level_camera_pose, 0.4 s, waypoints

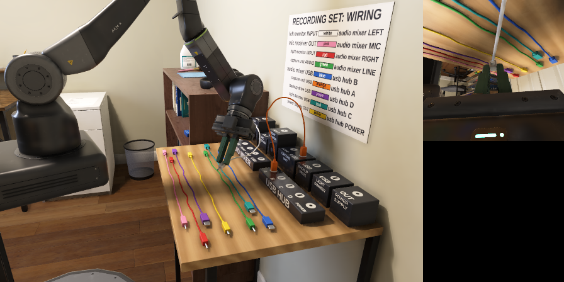R 34 317 737, -32 78 -54, 86 0 -51, 11. Base. Camera 1153, 0 34 94, 100 0 0
R509579434468578446586500449011 B500500500

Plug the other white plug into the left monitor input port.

R503560462488597480586500449000
